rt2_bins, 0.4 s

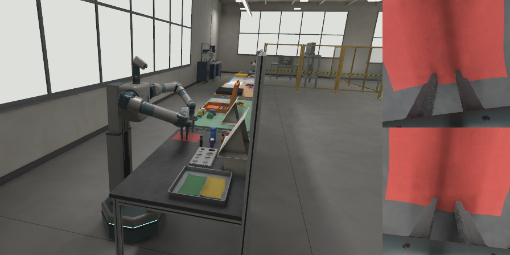R 413 218 22, 0 0 -100, 100 -2 0, 36. L 420 434 23, 0 0 -100, -100 2 0, 37. Base. Camera 980 -2044 832, -21 93 -29, 97 23 3

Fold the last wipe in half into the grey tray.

0 128 128 127 128 128 128 182 128 128 127 128 128 128 181 128 128 128
